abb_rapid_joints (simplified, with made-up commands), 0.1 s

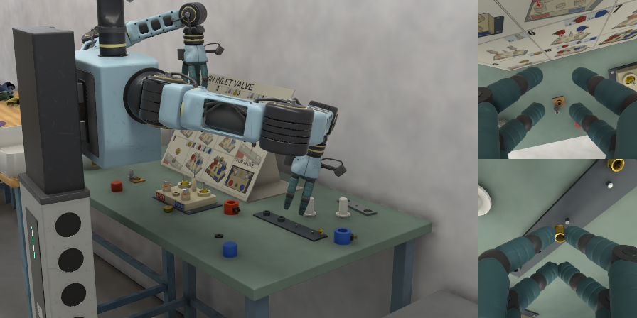R joints 79 66 -89 111 -84 84 -6, 397 -243 831, -19 16 -97, -63 -77 0, 5, tips 19 -8 131, 19 13 132, -19 7 131, -19 -6 131. L joints 114 69 -90 115 -73 106 -52, 402 283 1033, 0 0 -100, -17 -99 0, 24, tips 19 20 131, 19 -20 131, -19 -19 131, -19 19 131. Torso joints 624. Base. Camera -462 -1439 1354, 49 83 -27, 86 -51 -1
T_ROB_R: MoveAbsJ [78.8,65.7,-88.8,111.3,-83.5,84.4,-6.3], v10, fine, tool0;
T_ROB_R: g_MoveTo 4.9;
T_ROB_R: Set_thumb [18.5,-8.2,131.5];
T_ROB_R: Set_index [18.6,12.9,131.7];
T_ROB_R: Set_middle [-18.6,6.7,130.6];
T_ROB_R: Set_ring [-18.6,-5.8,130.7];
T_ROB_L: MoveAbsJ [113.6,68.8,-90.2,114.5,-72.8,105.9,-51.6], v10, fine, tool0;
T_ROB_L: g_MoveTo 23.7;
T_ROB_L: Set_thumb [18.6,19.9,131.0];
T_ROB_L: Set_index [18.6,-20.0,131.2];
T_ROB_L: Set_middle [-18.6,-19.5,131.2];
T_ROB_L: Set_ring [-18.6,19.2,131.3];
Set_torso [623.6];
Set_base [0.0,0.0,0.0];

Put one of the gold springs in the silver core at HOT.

T_ROB_R: MoveAbsJ [79.8,65.9,-88.0,111.8,-82.5,85.9,-5.8], v40, fine, tool0;
T_ROB_R: g_MoveTo 0.0;
T_ROB_R: Set_thumb [18.5,-2.1,129.2];
T_ROB_R: Set_index [18.6,3.3,128.0];
T_ROB_R: Set_middle [-18.6,1.9,128.4];
T_ROB_R: Set_ring [-18.6,-1.0,128.5];
T_ROB_L: g_MoveTo 23.9;
T_ROB_L: Set_thumb [18.6,20.0,131.8];
T_ROB_L: Set_middle [-18.6,-19.1,131.4];
T_ROB_L: Set_ring [-18.6,19.5,131.3];
